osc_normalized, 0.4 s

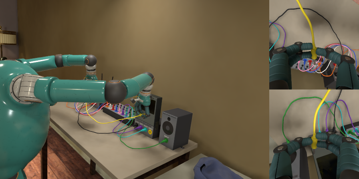R 562 -317 161, 15 20 -97, 12 97 22, 6, tips 0 -12 128, 12 11 129, -12 11 130. L 447 47 201, 11 6 -99, -35 94 2, 5, tips 0 12 128, 12 -11 130, -12 -11 130. Base. Camera -207 -1089 554, 66 72 -22, 75 -65 9

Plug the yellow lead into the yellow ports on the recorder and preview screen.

[0.085, 0.044, -0.517, 0.031, -0.029, 0.214, 1.00, 0.000, 0.000, 0.000, 0.000, 0.000, 0.000, 0.000, 0.000, 0.000, 0.174, -0.067, -0.039, 0.003, 0.017, -0.391, 1.00, 0.000, 0.000, 0.000, 0.000, 0.000, 0.000, 0.000, 0.000, 0.000, 0.000, 0.000, 0.000]
